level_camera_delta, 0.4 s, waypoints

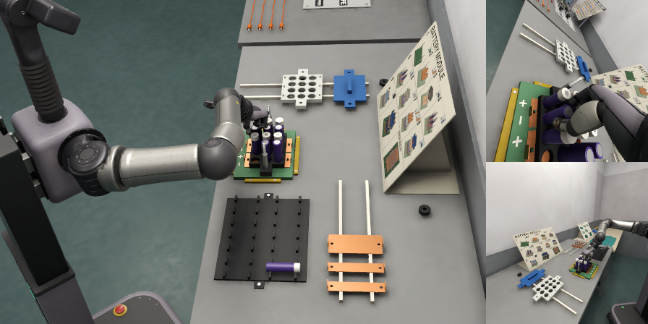R -75 1184 1438, 0 100 3, 71 -2 70, 10, tips 13 23 104, 13 53 105, 6 38 53, -8 36 47. Base. Camera 1263, -6 67 74, 100 9 0

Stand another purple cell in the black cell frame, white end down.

R501500500500500500504t500497500i500503500m500500500r500499501 B500500500
